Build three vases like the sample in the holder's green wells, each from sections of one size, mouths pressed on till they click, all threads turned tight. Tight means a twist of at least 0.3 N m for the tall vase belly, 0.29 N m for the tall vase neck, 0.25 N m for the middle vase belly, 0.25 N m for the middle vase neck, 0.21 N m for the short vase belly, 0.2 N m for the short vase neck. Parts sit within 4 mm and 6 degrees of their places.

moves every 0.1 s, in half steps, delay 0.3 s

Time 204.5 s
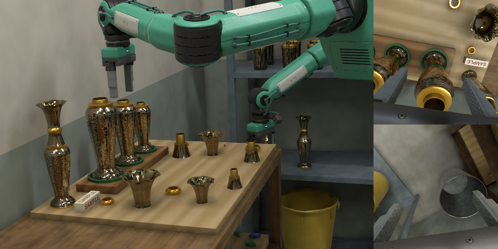C514 R559670778500600500434500425110e637569804 L457580641499600499467499406086e509535565

L602546481502512498500
L604548481502510498500
L602546481500510498500
L600548480500512498500
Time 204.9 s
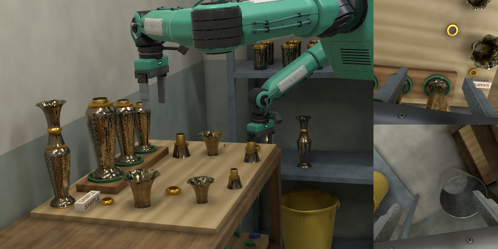C514 R559670778500600500434500425110e637569804 L475588638499600499460499408086e516530556

L598550480502512498500
L598552482502510498500e523482482
L596554482500510500500
L591558484500512500500
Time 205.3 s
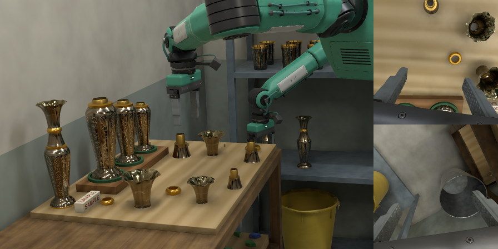C514 R559670778500600500434500425110e637570804 L499600633499600499452499413086e526520548

L585564485500512498500
L567566488502508498500
L549566491502506500500
L528552495
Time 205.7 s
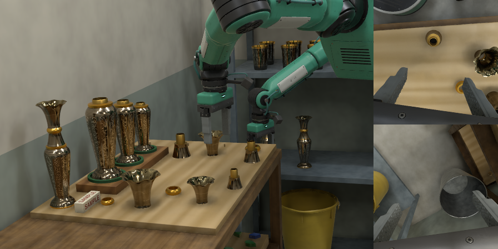C514 R559670778500600500434500425110e637569804 L517614629499600499444499417086e528518547

L512536500500502500500
L504516499
hold
hold
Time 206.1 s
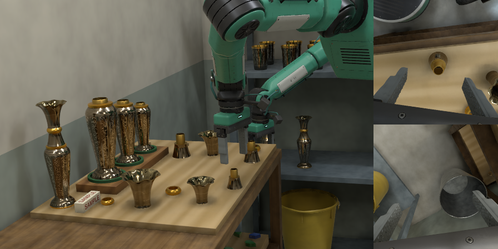C514 R559670778500600500434500425110e637569804 L524626628500600500442500419086e524522549

L502500500500500500460
L500508498500500500460
L497518494500500500460
L497530494500500500474
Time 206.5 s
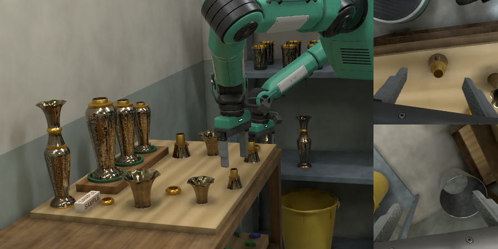C514 R559670778500600500434500425110e637569804 L524626628500600500442500419086e524522549

L500538498
L502534500
L504522499
L504510499
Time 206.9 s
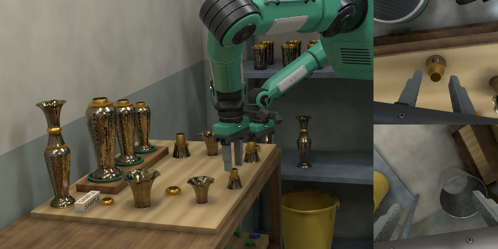C514 R559670778500600500434500425110e637569804 L523633627500600500442500419038e522525551

hold
hold
L502498500500500502462
hold
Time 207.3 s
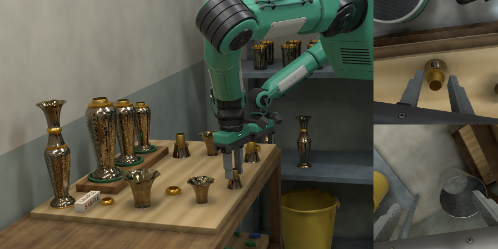C514 R559670778500600500434500425110e637569804 L523636627500600500442500419038e521527552

L502498502500500500500
hold
L502496500
L502484500
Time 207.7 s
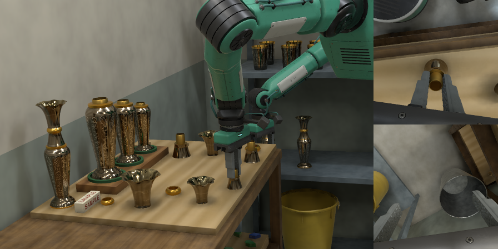C514 R559670778500600500434500425110e637569804 L523636627500600500442499419019e521527552

L502466500
L502442502
L499422504
L485412519
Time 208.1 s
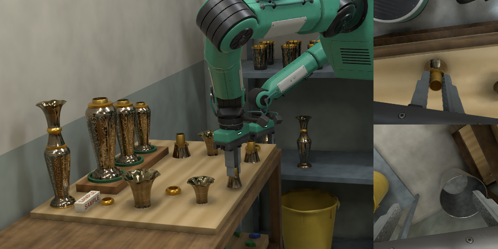C514 R559670778500600500434500425110e637569804 L523633627500600500442500419019e522525551

L472412536
L459424552498500500500
L446436563
L440446570
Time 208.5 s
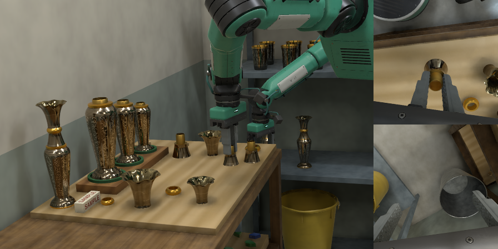C514 R560670778500600500434500425110e637569804 L520615631500600500442500419019e526519548

L436452575
L439458576
L439462578500502502500
L435464579e443550575
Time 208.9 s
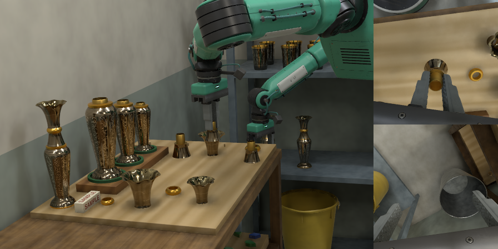C514 R559670778500600500434500425110e637569804 L507603646500600499442499419019e517530556

L435466579
L435466581
L435470581
L435472579
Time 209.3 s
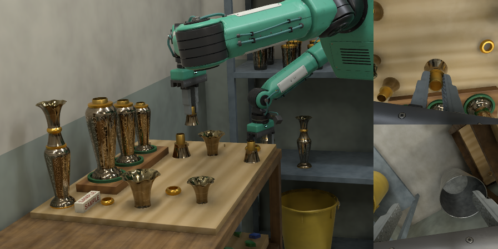C514 R559670778500600500434500425110e637570804 L493595662500600499441500419019e506541571

L435472579
L435474579
L433476581
L433480581501500504500e473502598
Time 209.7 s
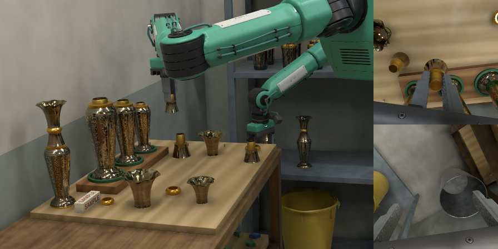C514 R559670778500600500434500425110e637569804 L479590679501600499441500419019e497547589

L435484581e477496600
L440490574e484496592
L448498562
L463508543
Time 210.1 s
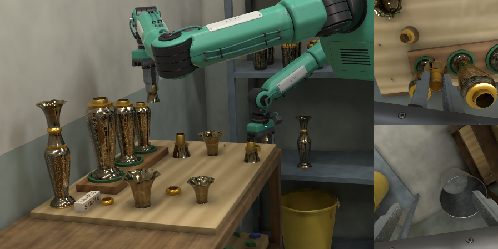C514 R559670778500600500434500425110e637569804 L464586697500600499441500419019e491548610

L478514524
L494510509
L500504500
hold
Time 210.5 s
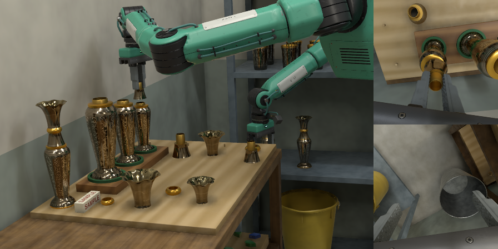C514 R559670778500600500434500425110e637569804 L456587707500600499441500419019e490548621

hold
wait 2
L506496501
L511496502
L513498504
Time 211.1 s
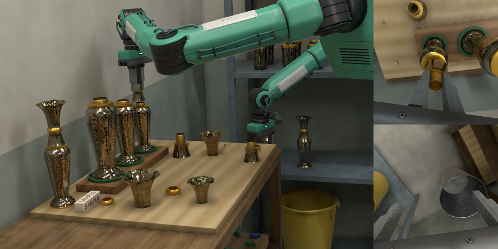C514 R559670778500600500434500425110e637569804 L455588707499600500441499419019e490549622

L509504503
L504508501
L504510499
L504508499
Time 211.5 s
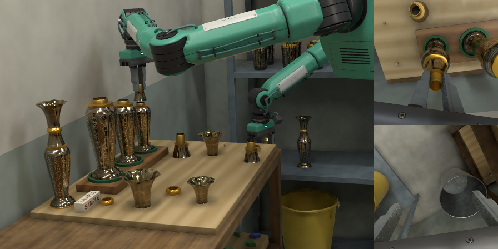C514 R559670778500600500434500425110e637569804 L456588708499600500441499419019e490549622

L504508499
L502508500
L504510499
L504498499
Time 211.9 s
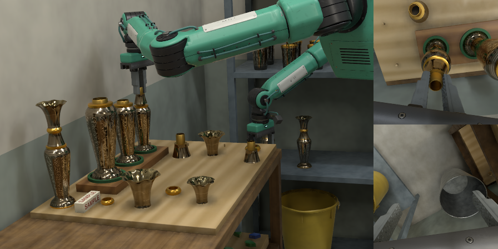C514 R559670778500600500434500425110e637569804 L456590708499600500441499419019e490550622

hold
L502498500
hold
hold
